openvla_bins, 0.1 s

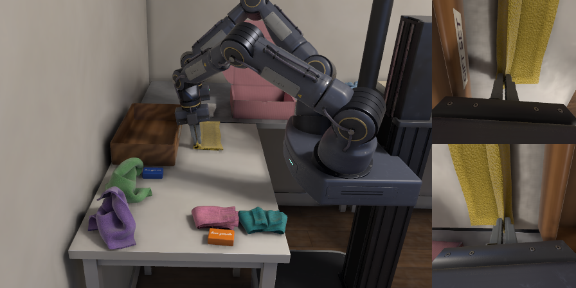R -66 -104 1568, 14 90 42, -99 13 6, 4. L -65 -13 1375, 14 89 42, 99 -13 -5, 4. Base. Camera 1371, 3 -91 -42

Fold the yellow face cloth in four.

128 127 128 128 128 128 0 128 127 128 128 128 128 0 128 128 128
